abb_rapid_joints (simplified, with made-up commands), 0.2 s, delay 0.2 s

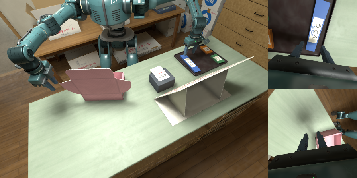R joints 94 8 -77 22 80 -105 -80, 630 -206 191, -11 0 -99, -99 -5 11, 30. L joints 76 113 -90 109 92 -77 19, 239 562 75, 0 -1 -100, 40 -91 1, 58. Torso joints 352. Base. Camera 1029 248 695, -60 -8 -80, -5 100 -6
T_ROB_R: MoveAbsJ [94.4,8.2,-77.0,21.6,80.3,-104.9,-79.5], v10, fine, tool0;
T_ROB_R: g_MoveTo 29.9;
T_ROB_L: MoveAbsJ [76.5,113.3,-89.8,109.0,91.7,-76.6,19.3], v10, fine, tool0;
T_ROB_L: g_MoveTo 58.5;
Set_torso [352.1];
Set_base [0.0,0.0,0.0];

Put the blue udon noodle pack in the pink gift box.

T_ROB_R: MoveAbsJ [94.3,8.3,-77.0,21.8,80.3,-104.9,-79.4], v10, fine, tool0;
T_ROB_L: MoveAbsJ [73.5,109.2,-96.6,105.9,89.7,-67.1,19.2], v150, fine, tool0;
Set_base [0.1,-0.1,0.0];
